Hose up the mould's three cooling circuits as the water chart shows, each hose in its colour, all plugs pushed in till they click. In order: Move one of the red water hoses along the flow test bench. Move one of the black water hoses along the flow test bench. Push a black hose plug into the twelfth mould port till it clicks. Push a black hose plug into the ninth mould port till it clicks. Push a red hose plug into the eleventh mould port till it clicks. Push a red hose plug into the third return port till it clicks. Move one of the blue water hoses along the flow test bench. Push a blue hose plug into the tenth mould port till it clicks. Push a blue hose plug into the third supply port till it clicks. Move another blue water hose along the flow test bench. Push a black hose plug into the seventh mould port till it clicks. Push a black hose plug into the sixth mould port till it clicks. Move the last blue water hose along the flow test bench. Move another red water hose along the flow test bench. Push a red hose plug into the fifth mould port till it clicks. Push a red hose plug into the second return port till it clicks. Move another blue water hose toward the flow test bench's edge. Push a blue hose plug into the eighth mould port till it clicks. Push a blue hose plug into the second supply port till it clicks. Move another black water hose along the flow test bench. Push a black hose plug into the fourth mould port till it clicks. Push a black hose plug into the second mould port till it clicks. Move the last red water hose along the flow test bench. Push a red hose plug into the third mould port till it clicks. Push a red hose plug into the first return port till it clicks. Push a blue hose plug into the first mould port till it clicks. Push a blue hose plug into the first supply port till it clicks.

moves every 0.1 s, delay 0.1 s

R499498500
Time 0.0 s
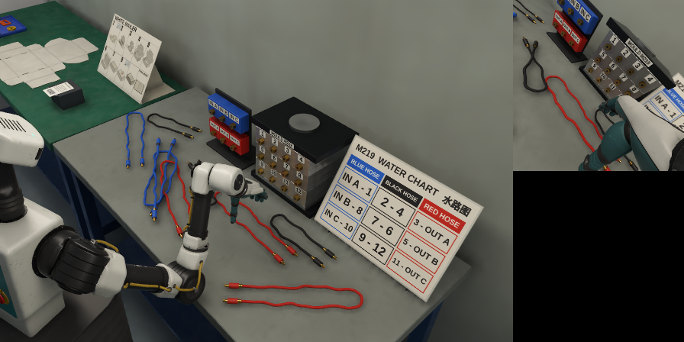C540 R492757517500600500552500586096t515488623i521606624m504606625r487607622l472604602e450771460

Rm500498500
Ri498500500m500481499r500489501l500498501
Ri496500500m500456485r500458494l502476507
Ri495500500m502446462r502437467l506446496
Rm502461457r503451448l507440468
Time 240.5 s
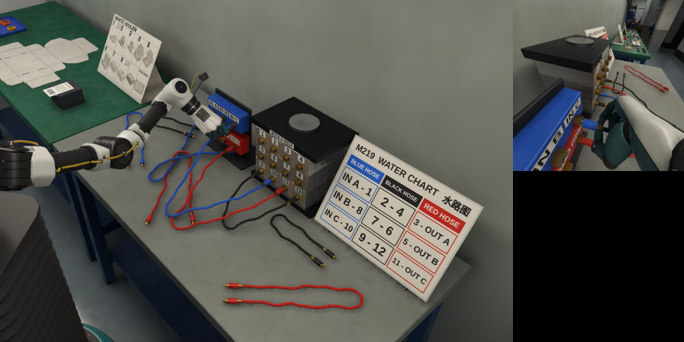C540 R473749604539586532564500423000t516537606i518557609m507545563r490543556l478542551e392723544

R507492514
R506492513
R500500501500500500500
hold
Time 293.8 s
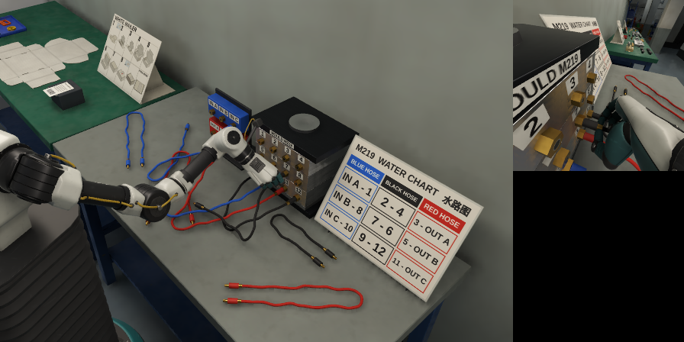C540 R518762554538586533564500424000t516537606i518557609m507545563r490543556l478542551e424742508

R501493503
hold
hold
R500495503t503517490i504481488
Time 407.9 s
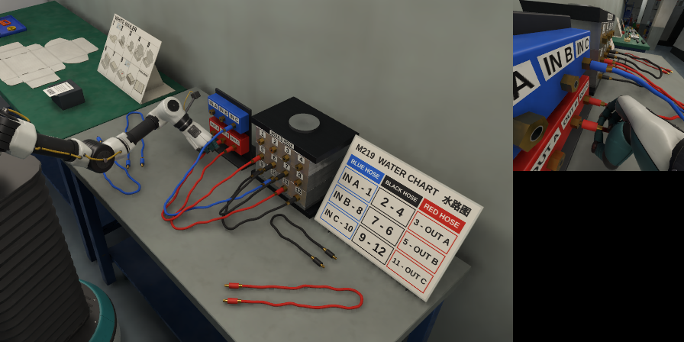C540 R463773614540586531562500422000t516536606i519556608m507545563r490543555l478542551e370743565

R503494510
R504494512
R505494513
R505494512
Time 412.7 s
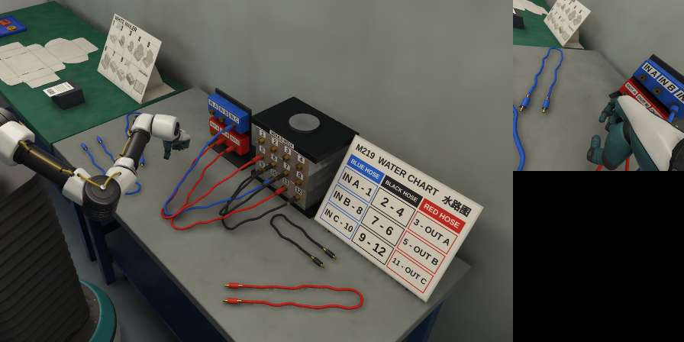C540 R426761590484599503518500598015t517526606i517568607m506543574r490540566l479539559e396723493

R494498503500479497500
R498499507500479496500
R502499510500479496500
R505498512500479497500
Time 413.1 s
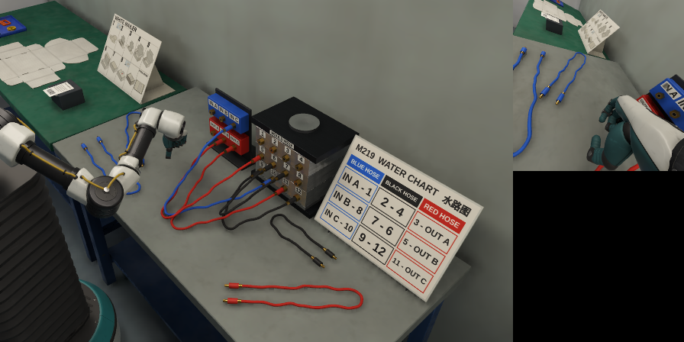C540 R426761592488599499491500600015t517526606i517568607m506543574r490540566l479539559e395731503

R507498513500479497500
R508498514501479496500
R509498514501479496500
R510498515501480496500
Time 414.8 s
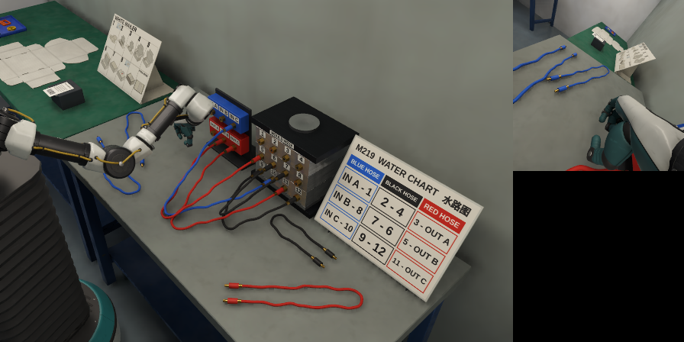C540 R435761610496600498443499582015t517526606i517568607m506543574r490540566l479539559e393732547

B509513553
B510516563
B511517571
B511518575
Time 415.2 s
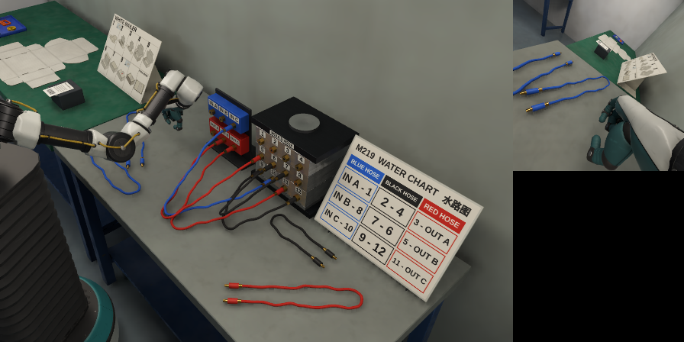C540 R418761640497600497430500571015t517526606i517568607m506543574r490540566l479539559e386732573

B512519576
B511518573
B510517569
B509515561
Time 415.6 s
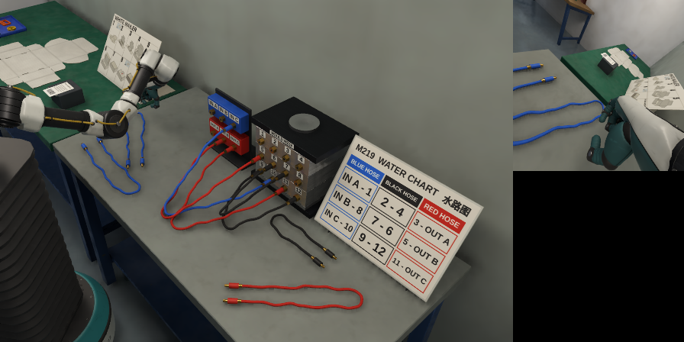C540 R388761675498600497416500554015t517526606i517568607m506543574r490540566l479539559e372732602

B508512549
B506509537
B504506524
hold
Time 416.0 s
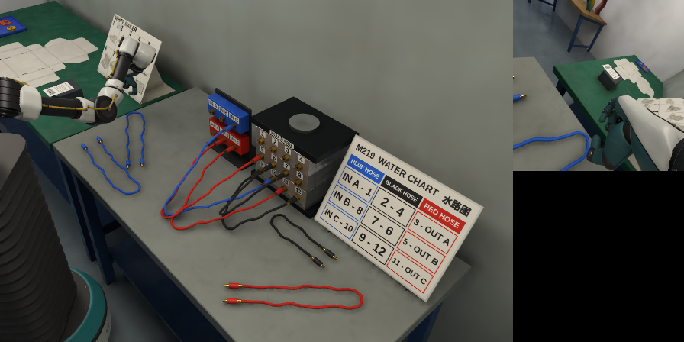C540 R366761692498600496409500542015t517526606i517568607m506543574r490540566l479539559e361732615

hold
hold
hold
hold
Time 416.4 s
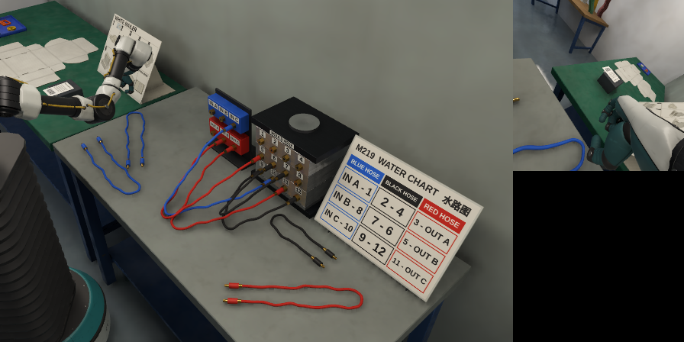C540 R365761693498600496409500542015t517526606i517568607m506543574r490540566l479539559e361732616

R498500500i500499500
R500512500t500501500
R501525500t500506498i501494498m500500498r500500498l500501499
R502532500t500502499i500498499m500501500r500500499l500501500
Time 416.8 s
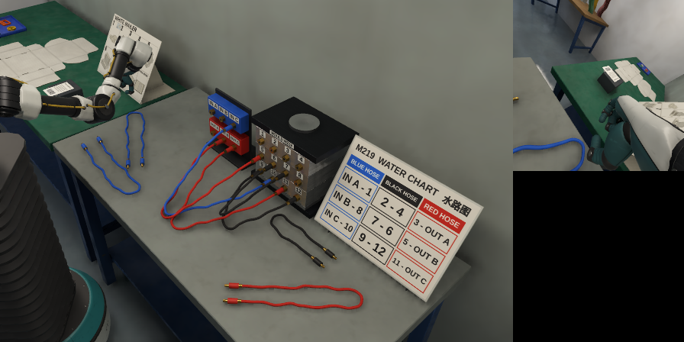C540 R365765693498600496409500542013t517527606i517567607m506543574r490540566l479539559e360733616

R502532501t500506498i501494498m500500498r500500498l500500498
R502532501500499499500t500499501i500499501m500500501r500500501l500500501
R501531500t500503499i500496499m500500499r500500499l500500499
R500528500501499499500t500498502i499503502m500500502r500500501l500500501
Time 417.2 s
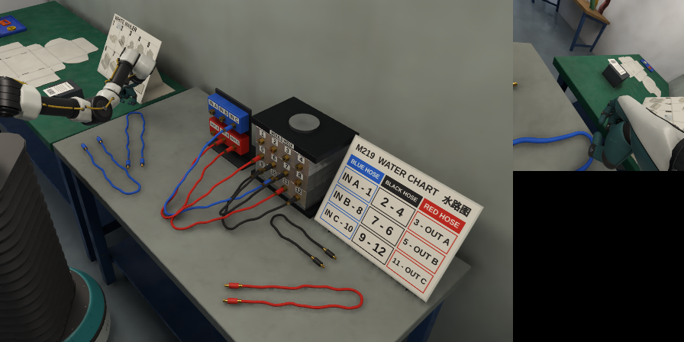C540 R366780694498600496409500541007t517531605i518562607m506543573r490540565l478539559e357734618

R500525499t500498501
R499519498
R499513498
R499505499
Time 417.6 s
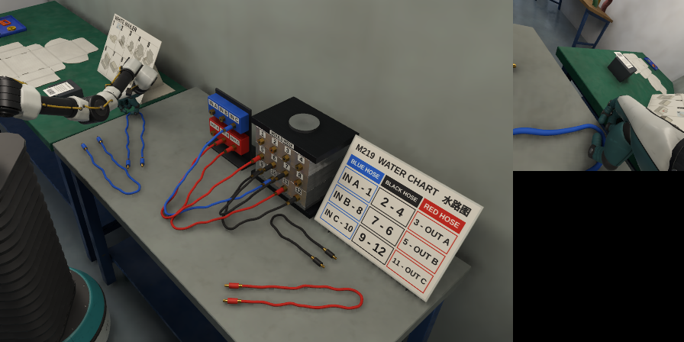C540 R367790694499600496409500541010t517529606i517565608m506543574r490540566l478539559e355735619

hold
hold
Rt500505500i500495500
hold
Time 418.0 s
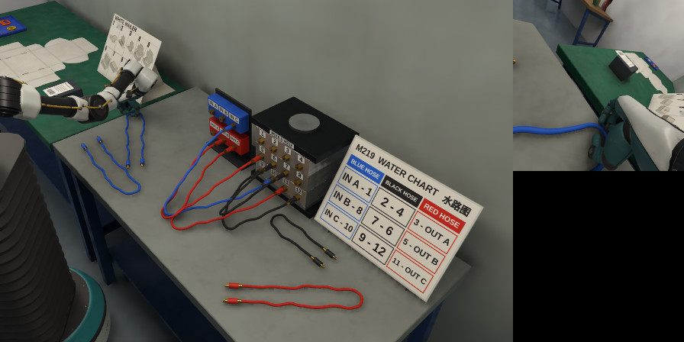C540 R367791694499600497409500541008t517530606i518563607m506543574r490540566l478539559e354734619

hold
Ri500496500
Rt500501500i500496501
Rt500502500i500496500
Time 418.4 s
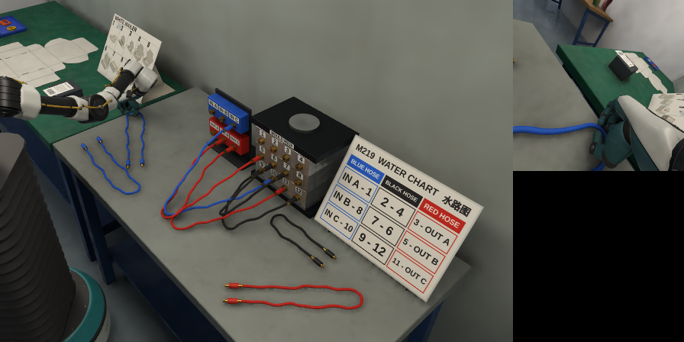C540 R366791694499600497409500541001t517534606i518558607m506543574r490540566l478539559e354734619

Rt500503500i500496500
Rt500503500i500495500
Rt500503500
Rt500503500i501495500
Rt500504499i500499499
Rt500504498i501496498
Rt501511493i502489493m500500497r500501498l501500498
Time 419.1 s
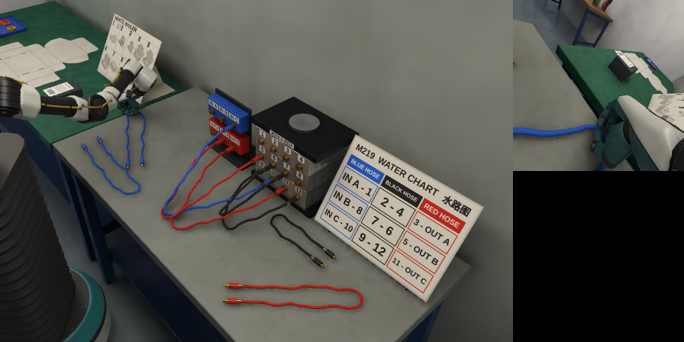C540 R366791694499600497409500541000t517537607i519556608m506543574r490540566l478539559e354734619

Rt502517489i503483489r500500497
Rt502519488i503482488m500500497r500500497l501501497
Rt502518488m500500497r500500497
Rm500500497r500500497l500500498
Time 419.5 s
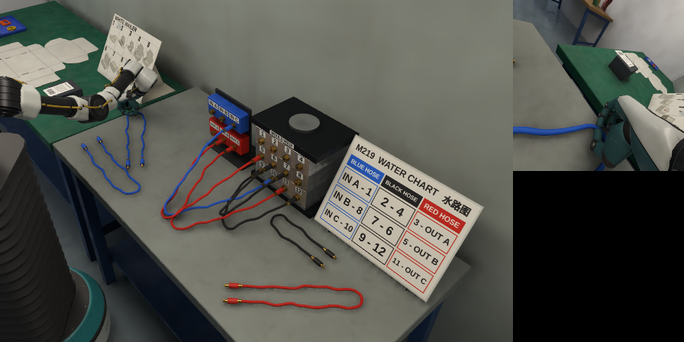C540 R367791694499600497409500541000t518537606i519555608m506544571r490540563l479540556e354734619

Rm500500497r500500497l500500498
Rm500500497r500500497l500500498
Rm500500497l500501498
R499498498m500500497r500501497l500501498
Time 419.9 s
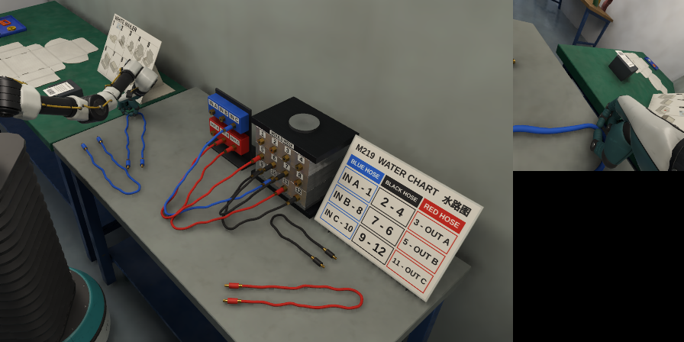C540 R367791694499600497409500541000t518537606i519555608m506544567r490540559l479540554e354734619

R499489498500499500500m500500497l500501498
R499477498500499501500m500501498l500501498
R499462497501500503500r499501499
R499454496502501505500m500501499
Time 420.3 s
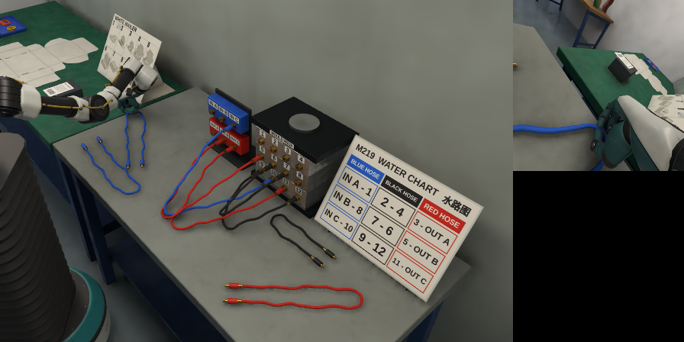C540 R367785694498600497408499540000t518537607i519555608m506544563r490541557l478542551e357734617

R499449495503500506500r499502499
R499445495503500507500
R499444494503500508500
R499444492503500509500
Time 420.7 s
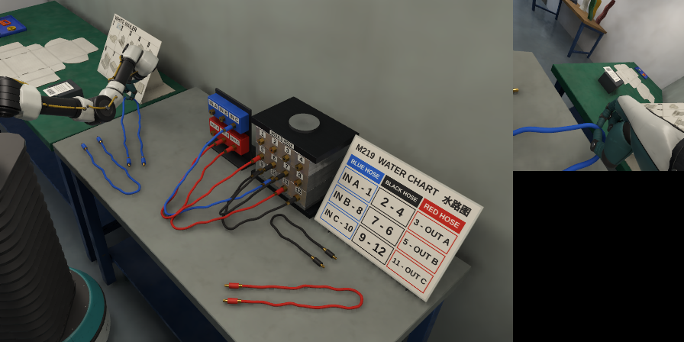C540 R366764693489599501409490540000t518537607i519555608m506545563r490543556l478542551e365730613

R501444490504500509500
R502444489504500509500
R502446488503500509500
R503446487503500509500
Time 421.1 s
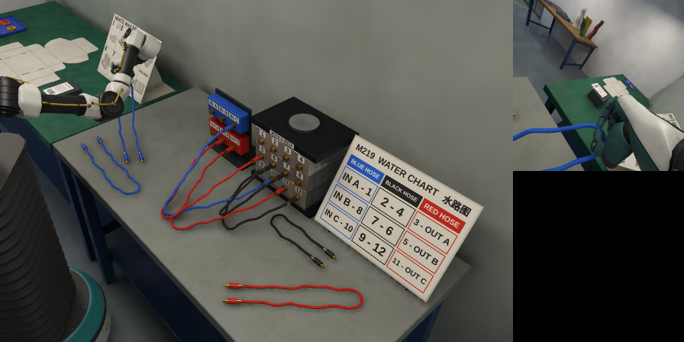C540 R367741689477597507411476539000t518537607i519555608m506545563r490543556l478542551e374723609

R503446485504500509500
R504447484504500509500
R504448482503500508500
R505447480502500507500
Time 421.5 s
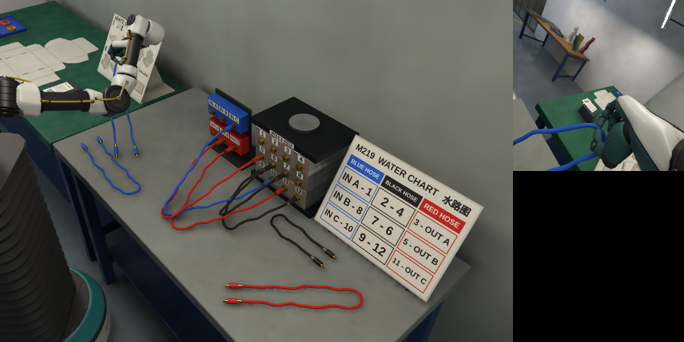C540 R368719684465593512415463537000t518537607i519555608m506545563r490543556l478542551e382714604

R506449478502500506500
R506450477502500505500
R507451475502500504500
R507453474501500503500
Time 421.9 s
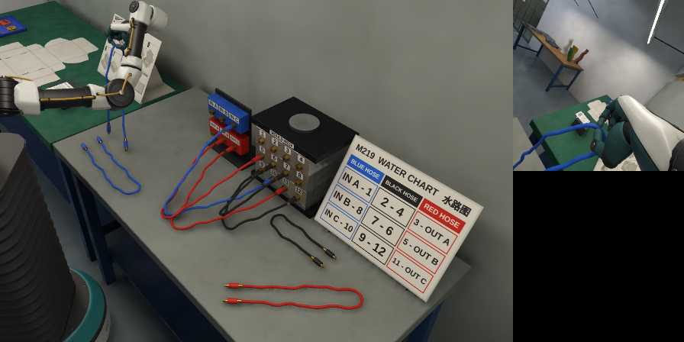C540 R371698675458590515418456536000t518537607i519555608m506545563r490543556l478542551e388705598

R507459475500500502500
R505467479
R502479487500500501500
hold
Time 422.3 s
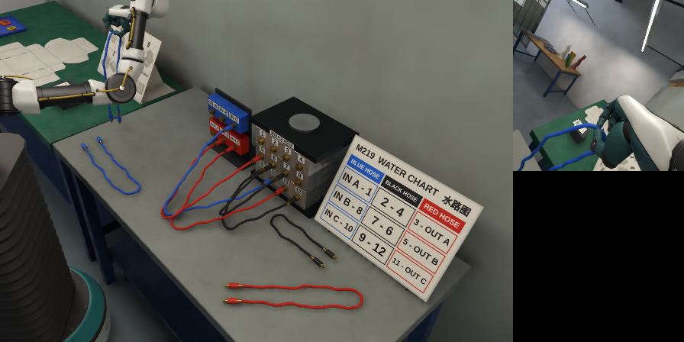C540 R374683666456589516419454536000t518537607i519555608m506545563r490543556l478542551e390699595

hold
R499499500
hold
hold
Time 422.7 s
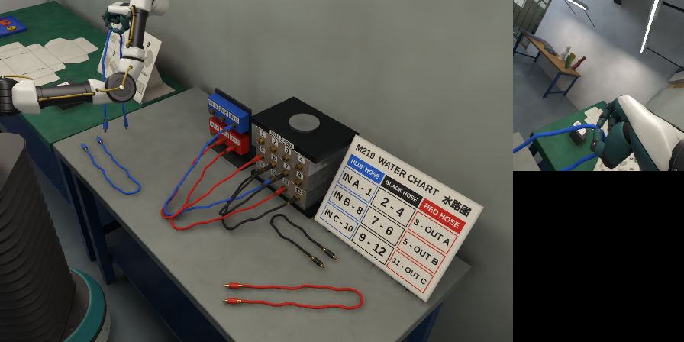C540 R374682666456588516419453535000t518537607i519555608m506545563r490543556l478542551e390699595

hold
hold
hold
hold
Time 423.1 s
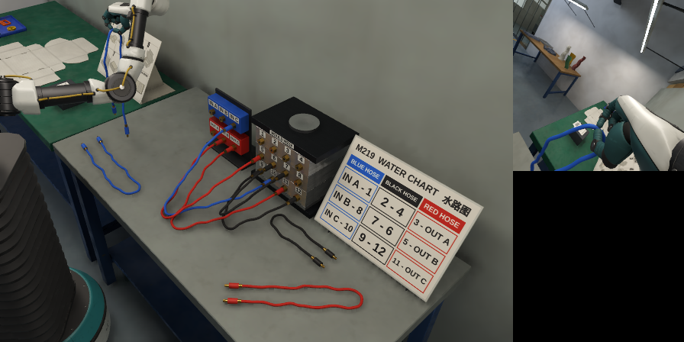C540 R374682666456588516419453535000t518537607i519555608m506545563r490543556l478542551e390699595

hold
hold
hold
hold
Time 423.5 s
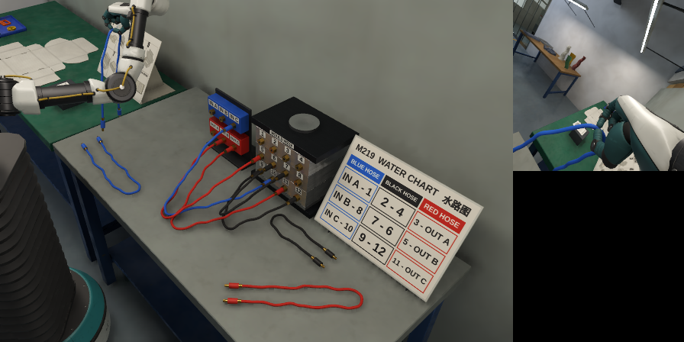C540 R374682666456588516419453535000t518537607i519555608m506545563r490543556l478542551e390699595

hold
hold
hold
hold
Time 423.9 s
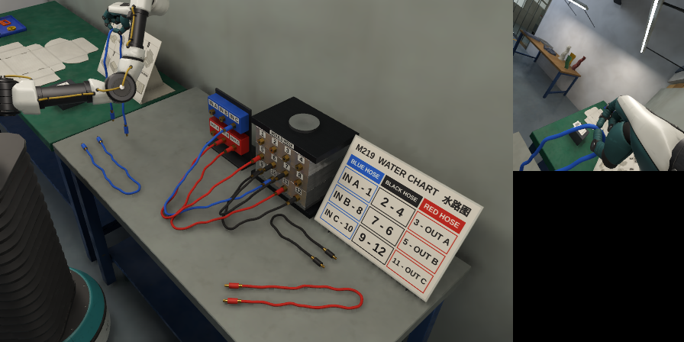C540 R374682666456588516419453535000t518537607i519555608m506545563r490543556l478542551e390699595

hold
hold
hold
hold
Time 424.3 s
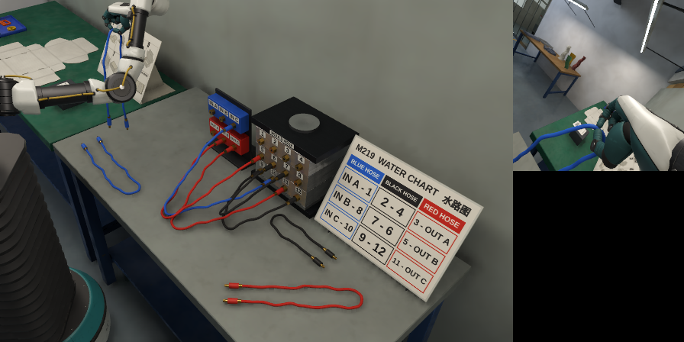C540 R374682666456588516419453535000t518537607i519555608m506545563r490543556l478542551e390699595

hold
hold
hold
hold
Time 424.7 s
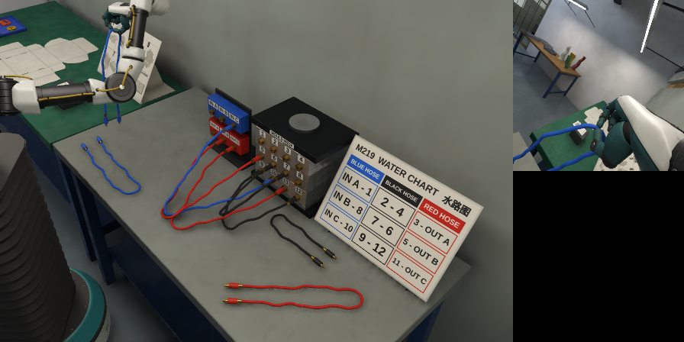C540 R374682666456588516419453535000t518537607i519555608m506545563r490543556l478542551e390699595

hold
hold
hold
hold
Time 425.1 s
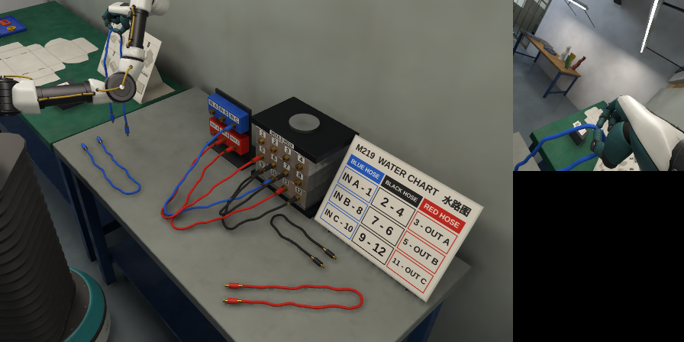C540 R374682666456588516419453535000t518537607i519555608m506545563r490543556l478542551e390699595

hold
hold
hold
hold
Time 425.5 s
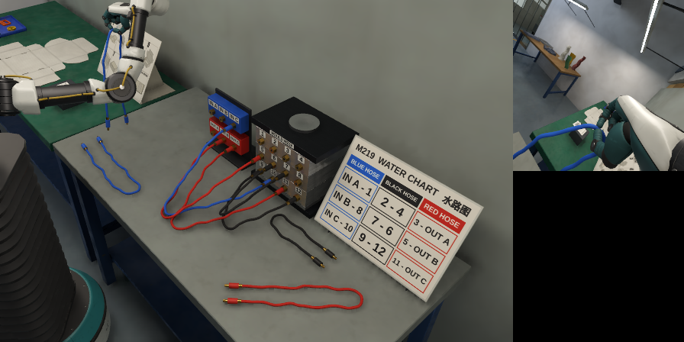C540 R374682666456588516419453535000t518537607i519555608m506545563r490543556l478542551e390699595

hold
hold
hold
hold
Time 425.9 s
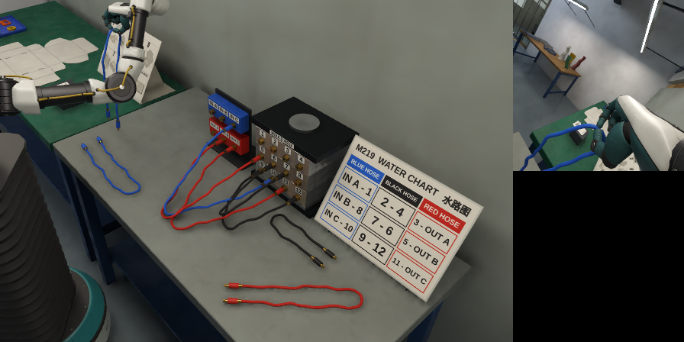C540 R374682666456588516419453535000t518537607i519555608m506545563r490543556l478542551e390699595

hold
hold
hold
hold
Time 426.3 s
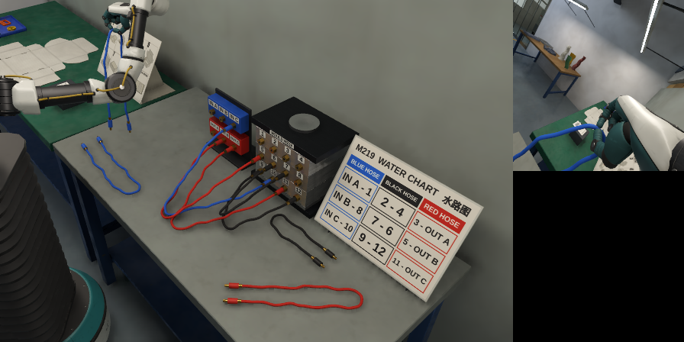C540 R374682666456588516419453535000t518537607i519555608m506545563r490543556l478542551e390699595

hold
Rt502519488
hold
Ri504482488
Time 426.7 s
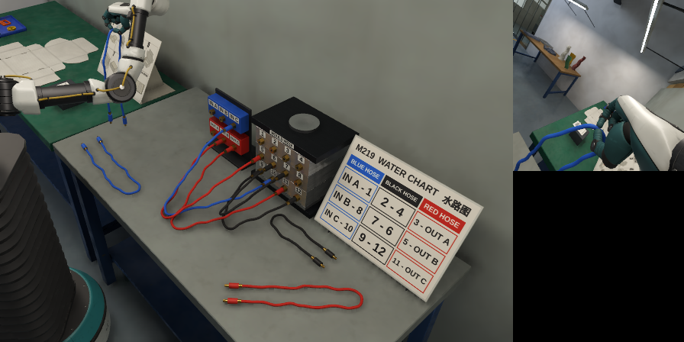C540 R374682666456588516419453535000t518537607i519555608m506545563r490543556l478542551e390699595

hold
hold
hold
Ri504482487
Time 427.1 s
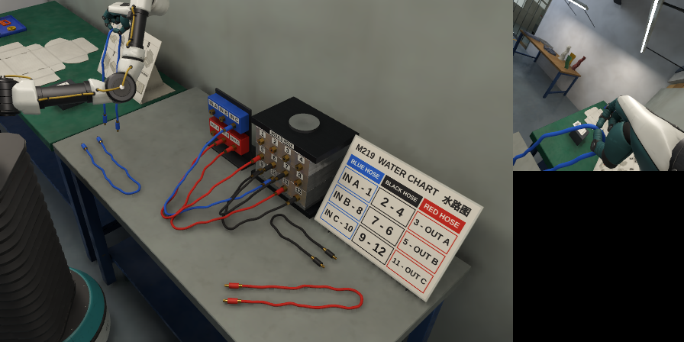C540 R374682666456588516419453535000t518537607i519554608m506545563r490543556l478542551e390699595

hold
Rt503519487
hold
hold
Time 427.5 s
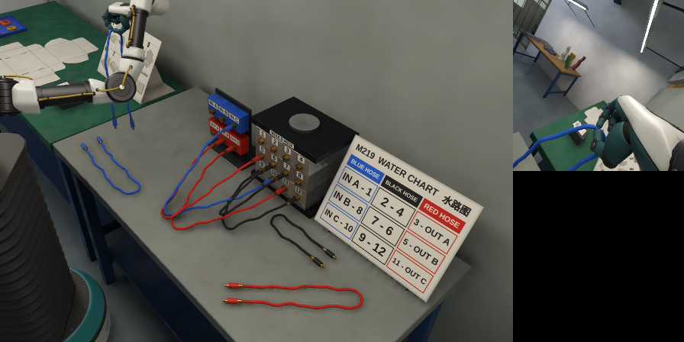C540 R374682666456588516419453535000t518537607i519554608m506545563r490543556l478542551e390699595

hold
hold
hold
hold
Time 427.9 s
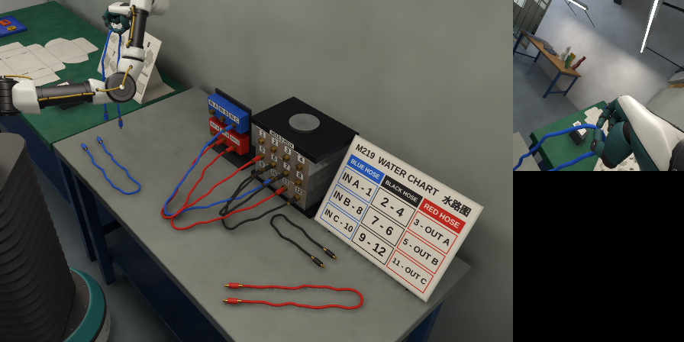C540 R374682666456588516419453535000t518537607i519554608m506545563r490543556l478542551e390699595

hold
hold
hold
hold
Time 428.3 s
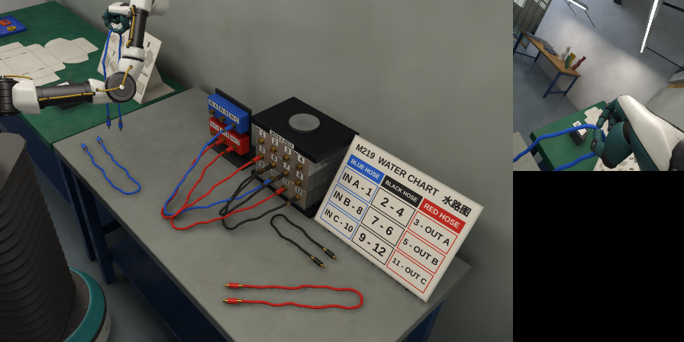C540 R374682666456588516419453535000t518537607i519554608m506545563r490543556l478542551e390699595

hold
hold
hold
hold
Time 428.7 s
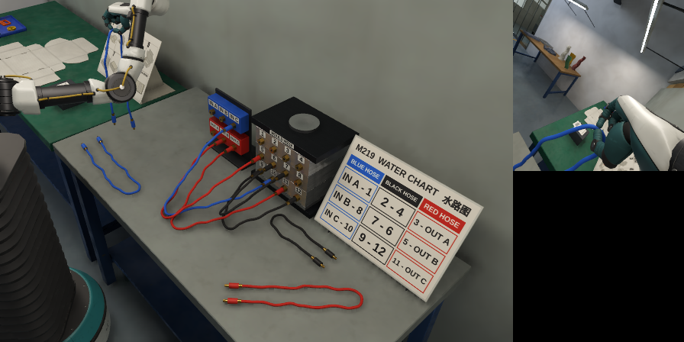C540 R374682666456588516419453535000t518537607i519554608m506545563r490543556l478542551e390699595

hold
hold
hold
hold
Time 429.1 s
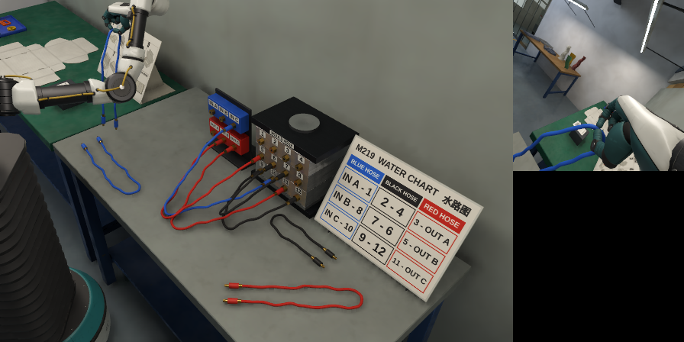C540 R374682666456588516419453535000t518537607i519554608m506545563r490543556l478542551e390699595

hold
hold
hold
hold
